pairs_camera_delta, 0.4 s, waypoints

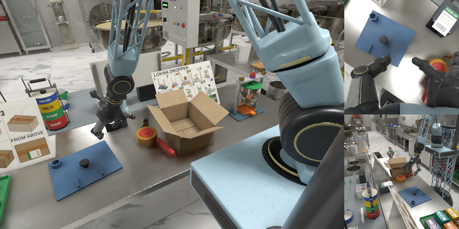R -265 62 781, -36 63 69, 49 -49 71, 54, tips 0 -40 176, 30 125 157, 0 38 178, -30 125 157. Camera 1470, -3 -83 -56

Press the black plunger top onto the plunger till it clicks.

position x=-100 y=+112 z=+21 rotation rx=+0.4 ry=-8.9 rz=-3.8 grip=+1 thumb thumb_x=+0 thumb_y=+0 thumb_z=+0 index index_x=+0 index_y=+0 index_z=+0 middle middle_x=+0 middle_y=+0 middle_z=+0 ring ring_x=+0 ring_y=+0 ring_z=+0
